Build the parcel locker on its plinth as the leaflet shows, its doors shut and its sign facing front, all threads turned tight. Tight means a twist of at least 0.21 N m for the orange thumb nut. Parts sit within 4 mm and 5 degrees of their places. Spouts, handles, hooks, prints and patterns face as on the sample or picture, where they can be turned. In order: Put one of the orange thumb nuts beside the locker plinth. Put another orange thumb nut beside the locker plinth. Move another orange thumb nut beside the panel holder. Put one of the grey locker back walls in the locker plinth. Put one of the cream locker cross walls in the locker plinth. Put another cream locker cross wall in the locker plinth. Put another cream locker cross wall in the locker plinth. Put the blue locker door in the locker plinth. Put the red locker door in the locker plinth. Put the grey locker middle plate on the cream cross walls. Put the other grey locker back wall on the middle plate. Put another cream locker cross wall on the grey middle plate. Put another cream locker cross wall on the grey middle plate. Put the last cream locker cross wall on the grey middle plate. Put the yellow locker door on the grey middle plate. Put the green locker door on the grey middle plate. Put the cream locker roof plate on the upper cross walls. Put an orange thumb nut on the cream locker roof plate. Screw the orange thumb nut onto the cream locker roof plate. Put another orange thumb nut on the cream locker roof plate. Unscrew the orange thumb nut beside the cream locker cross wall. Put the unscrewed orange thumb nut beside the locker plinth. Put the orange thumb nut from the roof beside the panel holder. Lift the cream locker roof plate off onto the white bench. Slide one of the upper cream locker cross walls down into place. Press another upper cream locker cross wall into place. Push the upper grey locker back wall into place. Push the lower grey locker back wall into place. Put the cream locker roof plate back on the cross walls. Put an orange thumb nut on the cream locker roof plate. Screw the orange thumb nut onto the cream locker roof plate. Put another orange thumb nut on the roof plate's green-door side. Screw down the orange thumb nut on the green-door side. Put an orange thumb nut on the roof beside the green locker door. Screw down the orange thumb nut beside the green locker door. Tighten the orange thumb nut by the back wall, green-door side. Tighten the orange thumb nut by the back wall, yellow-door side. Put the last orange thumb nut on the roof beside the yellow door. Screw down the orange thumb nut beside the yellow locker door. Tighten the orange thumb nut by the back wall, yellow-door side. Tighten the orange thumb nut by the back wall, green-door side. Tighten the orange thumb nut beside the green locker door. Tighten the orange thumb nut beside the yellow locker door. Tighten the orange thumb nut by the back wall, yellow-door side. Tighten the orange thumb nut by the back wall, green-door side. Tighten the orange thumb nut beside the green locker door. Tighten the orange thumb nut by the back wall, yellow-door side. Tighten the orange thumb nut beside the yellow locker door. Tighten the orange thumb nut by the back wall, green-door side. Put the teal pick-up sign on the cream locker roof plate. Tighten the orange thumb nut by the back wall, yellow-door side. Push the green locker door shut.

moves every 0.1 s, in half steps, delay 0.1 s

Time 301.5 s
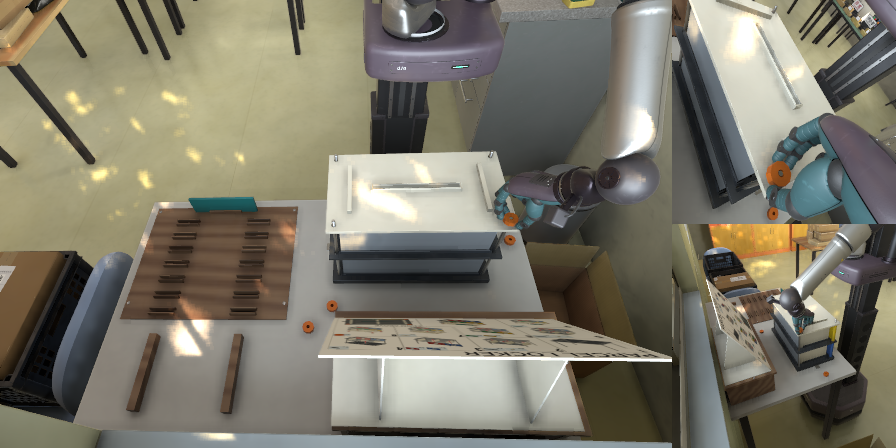C556 R582668364500600500443499582023t514526625i524564626m506564625r490540566l479539560e606558407

R498500502500620500500t502510498i499496499m500498499l500500499
R496500502500632498500t502517495i499492498m500495497r500500497l500500498
R498498502500634498500t503522493i498489497m499491496l501500497
R498498502500636498500r500500497
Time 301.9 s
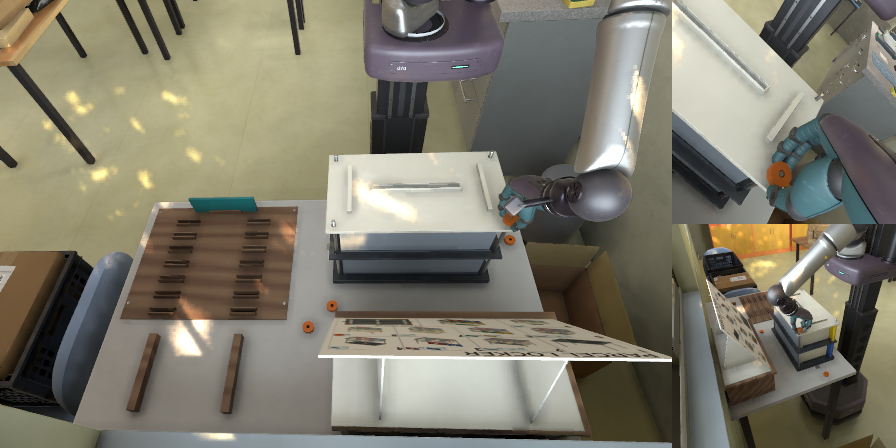C556 R581668363499600500507500600021t514528624i524563625m507564625r490540564l479539558e598557398

R500498502500634498500t503519494r500500497l501501497
R500498502500634498500t502513496i499493498m500493497
R500498502500634500500r500500497l500500498e472460498
R500498502500634500500r500500497l500500498
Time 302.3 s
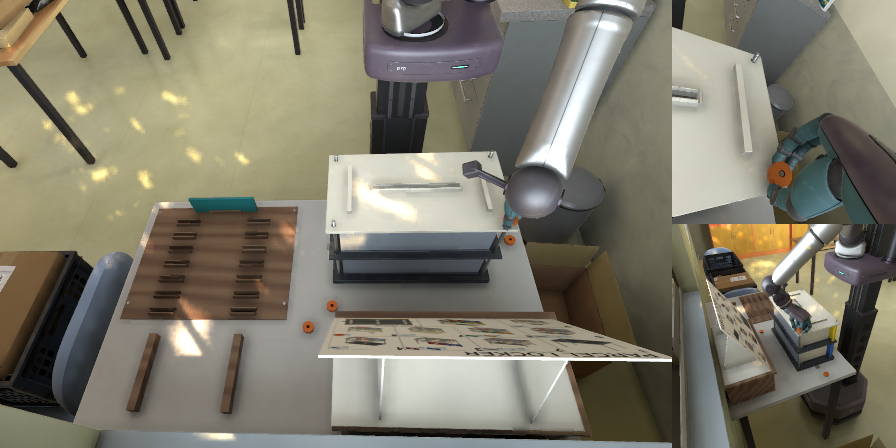C556 R582668363500600500575500566020t514528624i524563625m506564625r491540561l479540555e591551394

R498498502500634500500m500494498l500500498
R498498502498634498500e490454524
R498498502498634500500t502517496r499501498l500501498
R498498502498634500500t503519495i499493498m499493497e513462544
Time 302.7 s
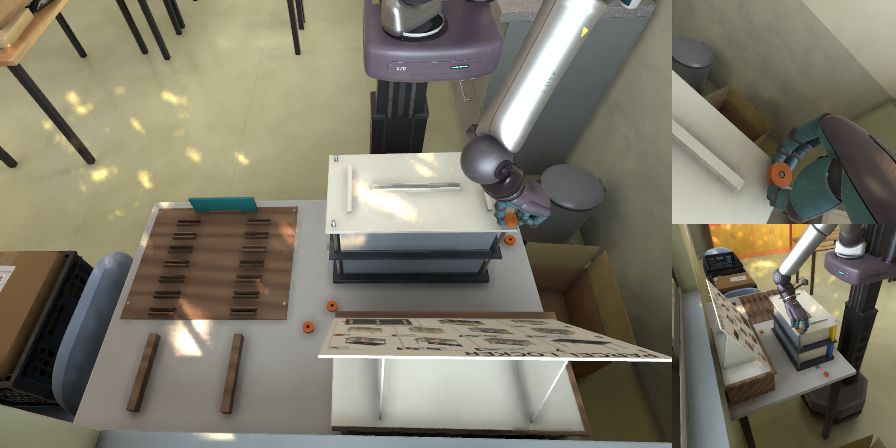C556 R582668363500600501600500493021t514527624i524562625m507564625r491540558l479540553e589544397

R498498502498634500500t503521494i499492498m499492497
R498498502498634500500r500501499l500501499e543474571
R498498502500634500500
R498498502500634502500r500502499l500501499e570492605
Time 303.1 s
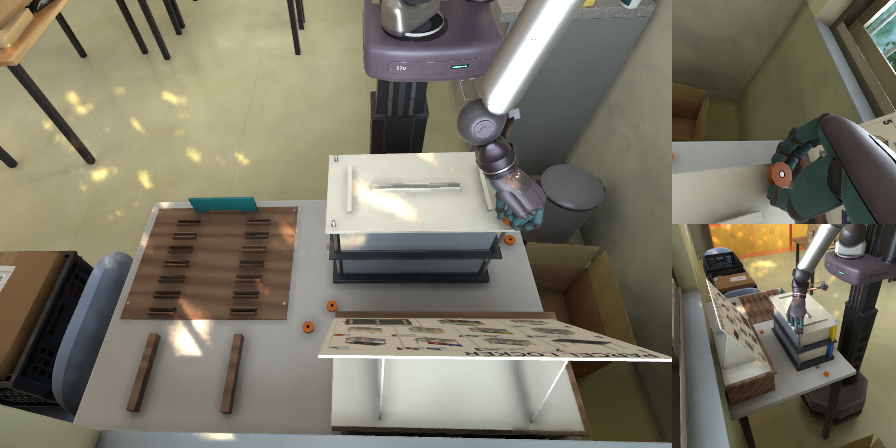C556 R582668363500600500566500425020t514528624i524562625m506564625r490541557l478541551e594539408

R496498500500636502500
R496498502498636502500
R496498502498636502500t502517495i498493498m500493497
R498498502498634500500t501515496m500494498
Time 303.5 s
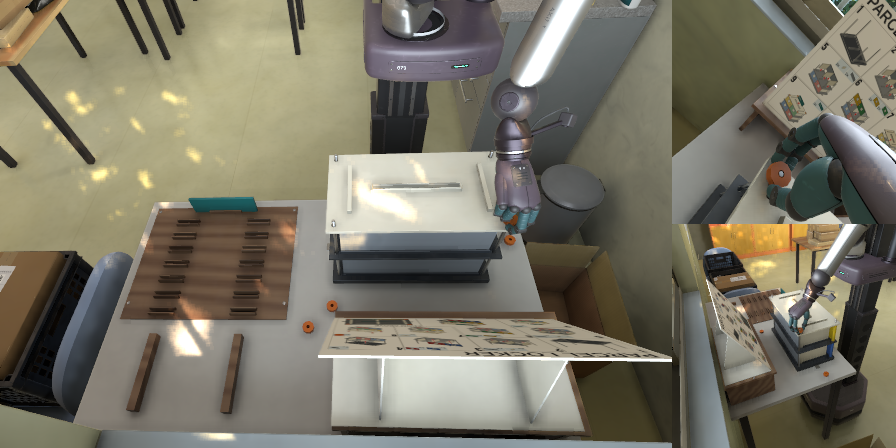C556 R581668363500600501503501400020t515528624i524562625m506563625r490543556l478542551e604539422

R500498502500634500500t501516496e586604633
R500498502500634500500t501518495m500494497
R500498502500634502500t501520494i498492497m500493497e551610549
R500500502500634502500i499491497
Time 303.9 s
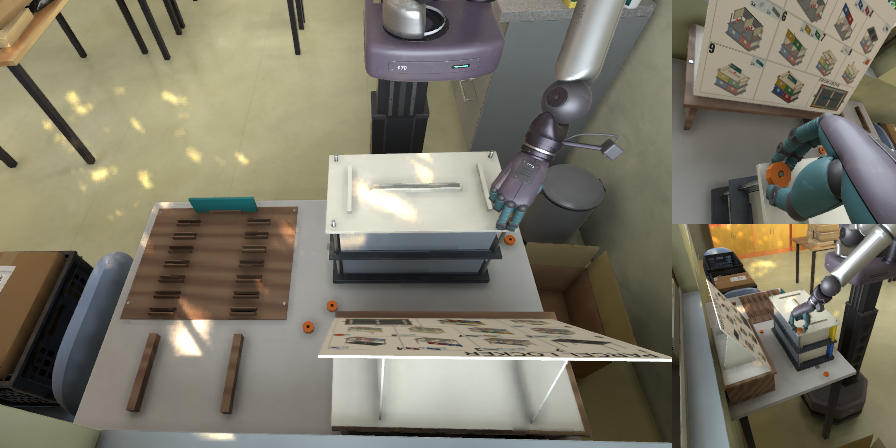C556 R581668363501600500425501434020t515528625i524562625m506563625r490543556l478542551e620558445

R500500502500634502500t502520494m500492497
R498498502500636502500
R498498502502636500500
R498498502502636500500
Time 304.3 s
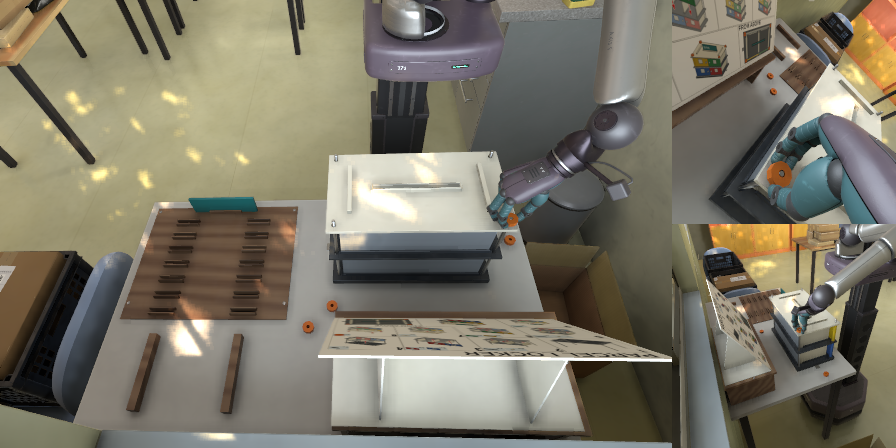C556 R582668363500600499400500507020t513529624i525562625m506564625r490543556l478542551e621569435

R498498502502634500500
R498498502502634500500e462518387
R498498502502634498500
R498498502500628498500
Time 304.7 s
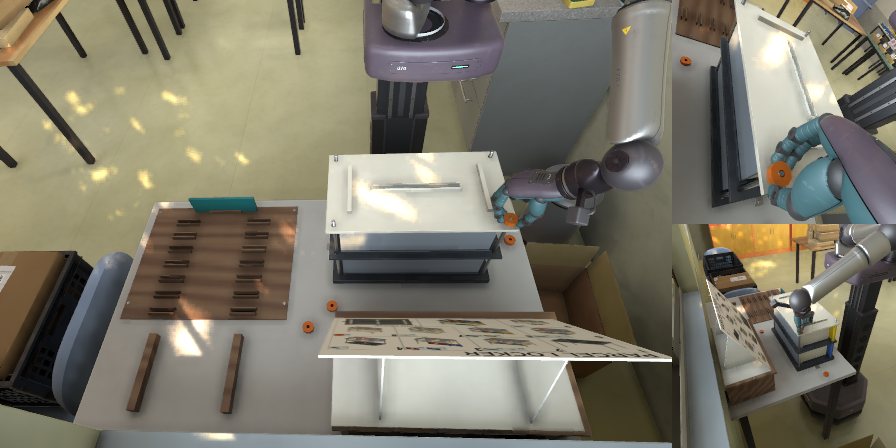C556 R582668363499600500434500575020t513529624i525562625m507564625r490543556l478542551e616572417

R498498502500590498500t504519494m499490496
R498498502500548500500
hold
hold
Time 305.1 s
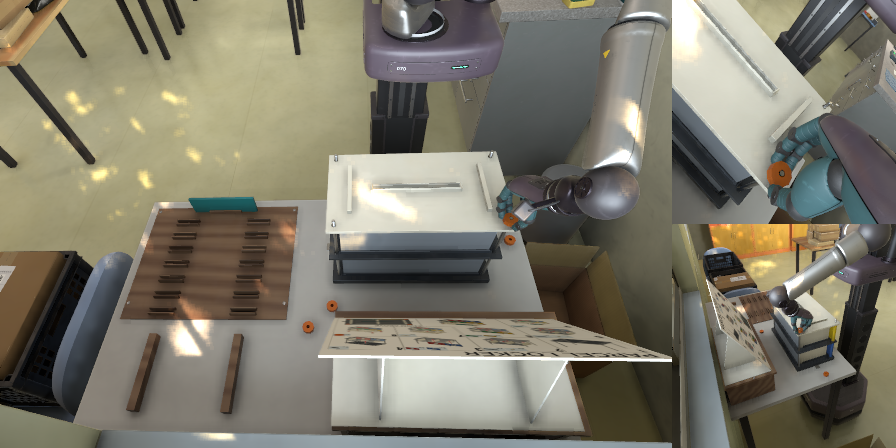C556 R582668363500600500478500597020t514529624i525562625m506564625r490543556l478542551e611571409

hold
Rt503515496i498493498m500493497
R498498502500498498500t501505499i499498499m500498499
R498498502500494498500t500499500i500501500m500501500
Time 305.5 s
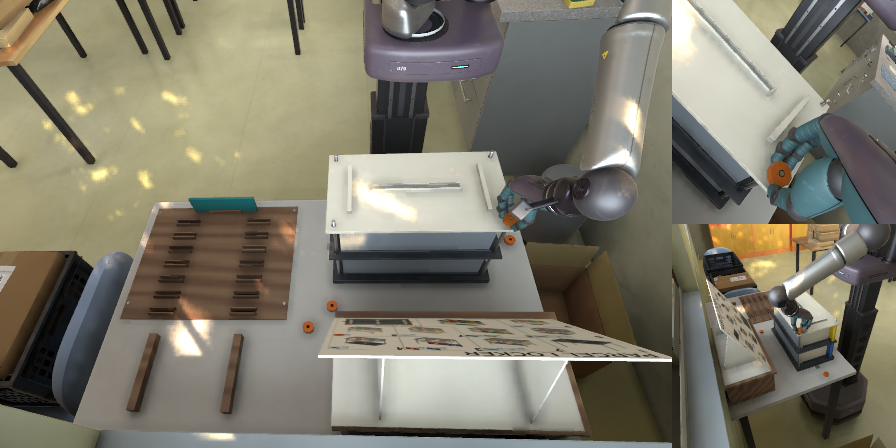C556 R582668363499600500478500598020t514529624i525563625m506564625r490543556l478542551e611571409

R498498502500484500500t500497500i500503500m500503500
R498498502500450500500t500495500i500505500m500505500e521510534
R498500502500410500500t501495500i499507500m500506500r500498504l500498504
R498500504500380500500t501497500i499505500m500503500r500499504l500499503
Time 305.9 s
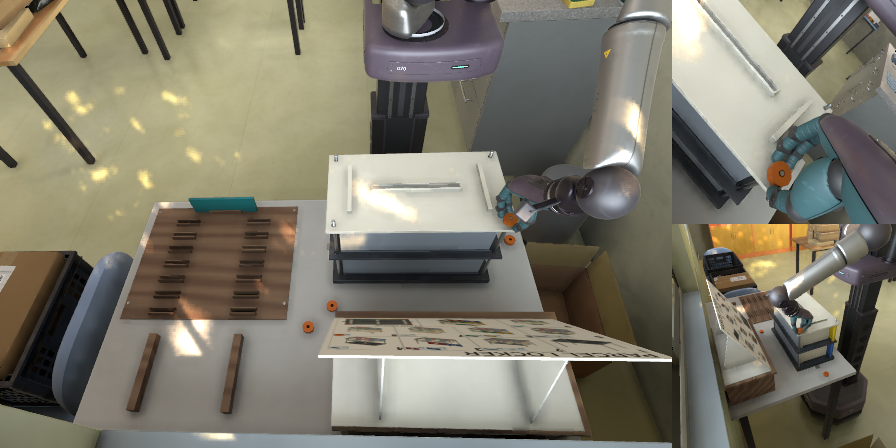C556 R582668363500600500463500593028t514524625i525567625m506568625r490543556l478542551e614571413

R498498504500368500500t501499500r500498507l501498506e544496605
R498496502500366500500t500501500
R498496502500364500500r500500504l500500503
R498498502498364500500r500500502l500500502e522474614
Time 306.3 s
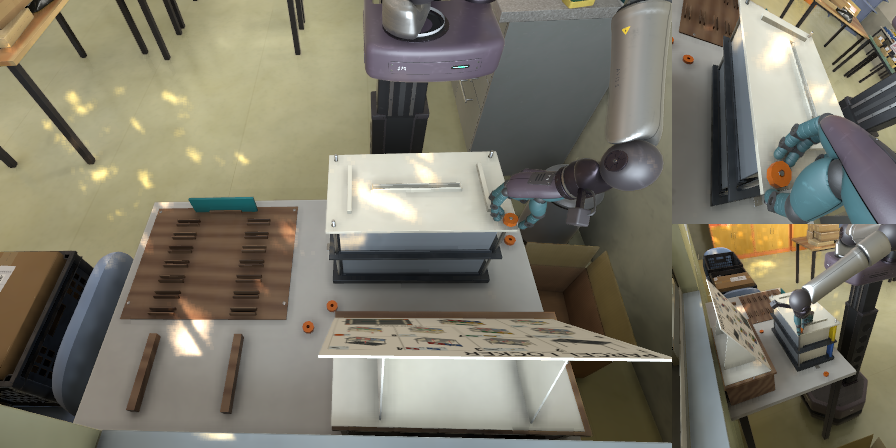C556 R582668363501600500410500543033t515523625i524571625m506570625r490540563l479539557e620569430

R498498502498364502500r500500502l500500502
R498498502498364502500
R498498502498364502500r500500502
R498498502498364500500
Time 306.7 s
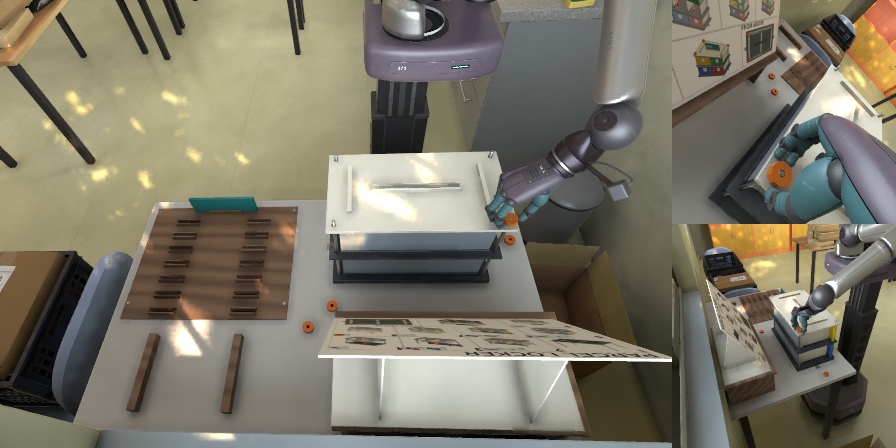C556 R582668363500600501406501466032t515523625i524571625m506570625r490541565l478539559e621562445

R496498502498364500500
R496498502498364500500
R496498502498364500500
R500498502498364500500e400420352
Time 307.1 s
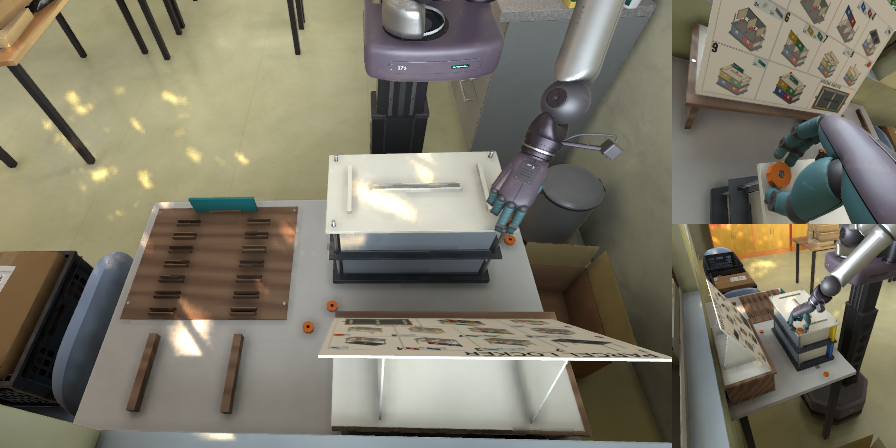C556 R581668363499600501457500410032t515523625i524571625m506570625r490541566l478539559e611544433

R504496502500362498500e398448354
R504496504500362496500
R504498506502364496500
R500498508502364496500e416502393
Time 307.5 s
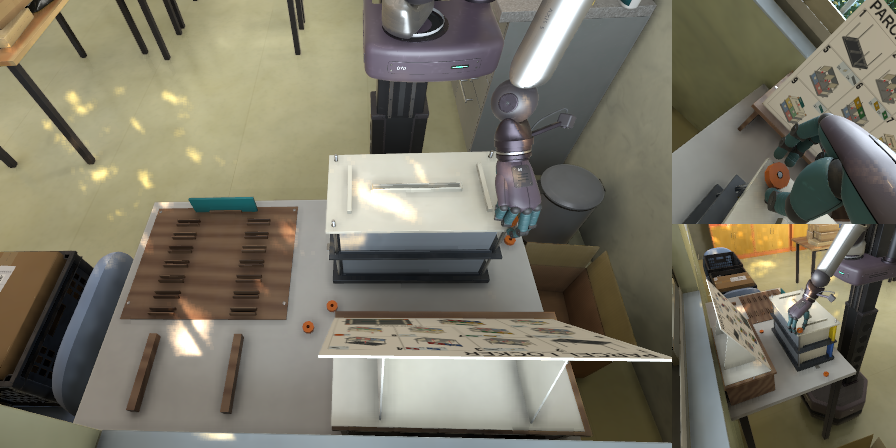C556 R581668363498600500535500406032t515523625i524571625m506570625r490541566l478539559e595537410

R498498506502364496500e433514413
R496498506502364496500
R494498506502364498500
R494498504502364498500e485540454
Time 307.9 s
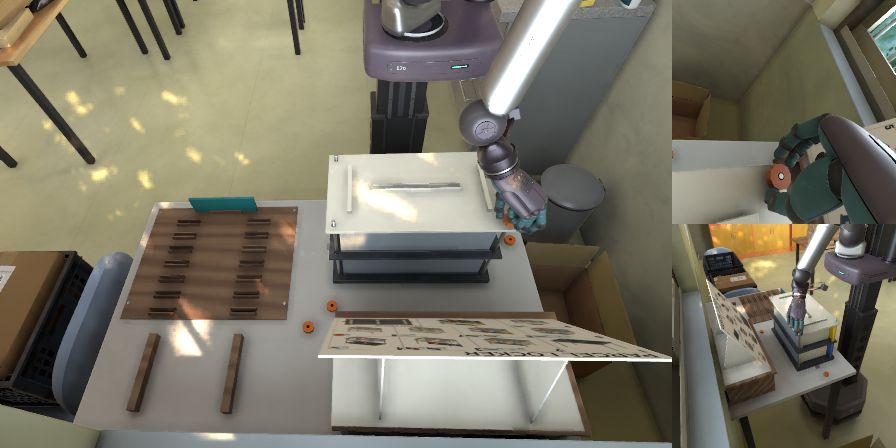C556 R582668363500600499591500459033t515523625i524571625m506570625r490541566l478539559e586540398

R492500502502364500500
R494500502502364500500
R494500502502366500500
R494498502502366500500
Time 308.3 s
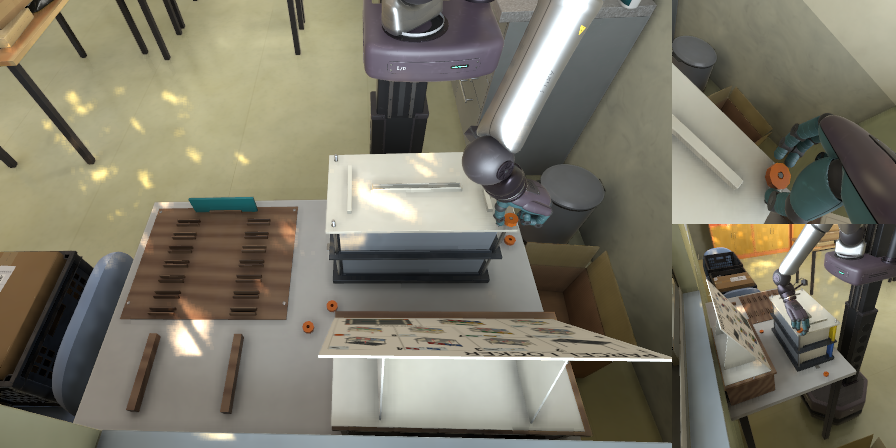C556 R582668363500600499593500536033t515523625i524571625m506570625r490541566l478539559e587547393

R494498502502366500500
R496498502500366502500
R496498502500366502500
R498500502500366500500
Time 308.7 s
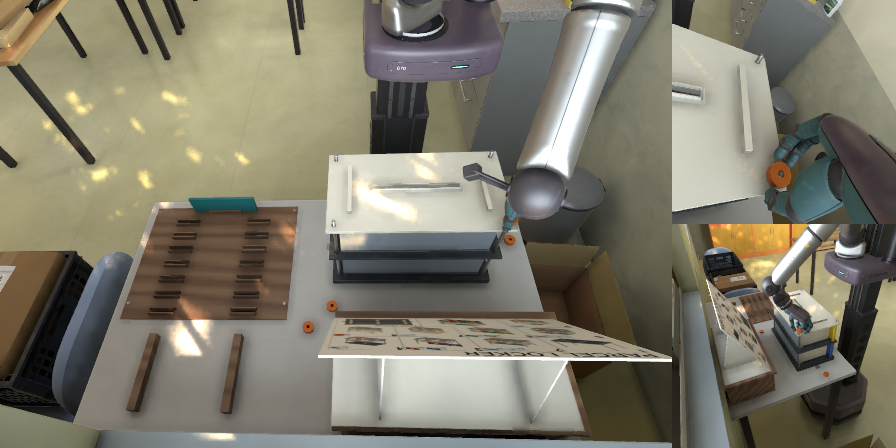C556 R582668363500600500541500591032t515523625i524571625m506570625r490541566l478539559e593553394

R498498502500366500500
R498500502500366500500e565520563
R498498502500372502500e581528585
R500498502500408502500e569532573
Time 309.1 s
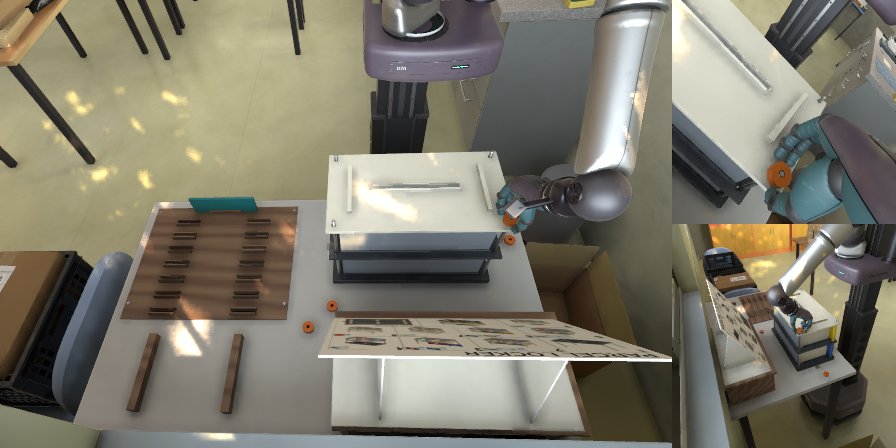C556 R581668363501600500464500593032t515523625i524571625m506570625r490541566l478539559e603556404

hold
hold
hold
hold
